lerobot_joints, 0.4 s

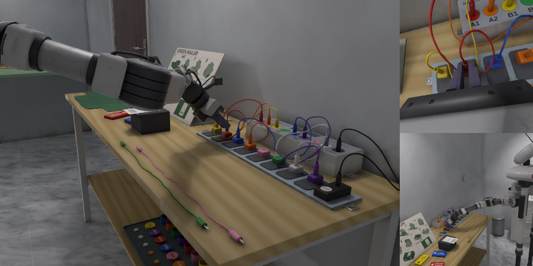R joints 22 74 -98 96 30 -65 71, 845 287 56, 69 20 -70, 28 -96 0, 11. Torso joints 682. Base. Camera 536 -773 368, 20 93 -30, 98 -21 0
{"j1.pos": 21.8, "j2.pos": 73.8, "j3.pos": -97.7, "j4.pos": 95.7, "j5.pos": 29.9, "j6.pos": -64.5, "j7.pos": 71.5, "grip.pos": 10, "t1.pos": 682.3, "forward.pos": 0.0, "left.pos": 0.0, "turn_left.pos": 0.0}

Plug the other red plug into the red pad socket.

{"j1.pos": 20.8, "j2.pos": 73.5, "j3.pos": -99.0, "j4.pos": 93.1, "j5.pos": 31.4, "j6.pos": -63.0, "j7.pos": 71.2, "grip.pos": 0, "t1.pos": 680.5, "forward.pos": 0.2, "left.pos": 0.0, "turn_left.pos": 0.0}
